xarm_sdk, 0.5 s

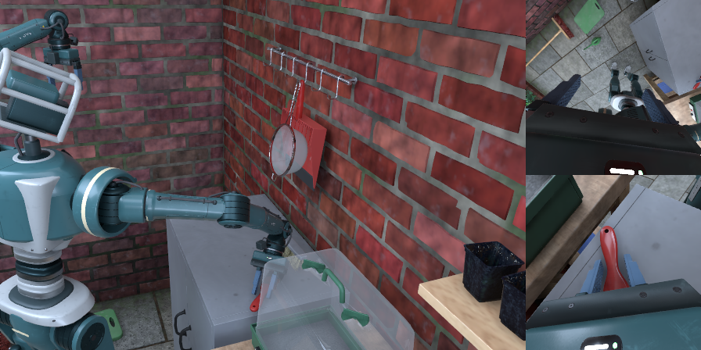R 311 -541 917, -67 -2 -74, -4 100 0, 38. L 386 229 1460, 0 0 -100, 0 -100 0, 110. Camera -784 -998 1844, 84 36 -41, 40 -91 3
right.set_servo_cartesian([311.3, -540.9, 916.8, 179.8, -42.4, -177.8])
right.set_gripper_position(293)
left.set_servo_cartesian([386.4, 229.2, 1460.4, 180.0, 0.0, 0.0])
left.set_gripper_position(850)

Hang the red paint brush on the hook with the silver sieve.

right.set_servo_cartesian([311.0, -540.8, 916.4, 180.4, -42.5, -178.2])
right.set_gripper_position(0)
left.set_servo_cartesian([386.3, 229.2, 1460.4, 180.0, 0.0, 0.0])
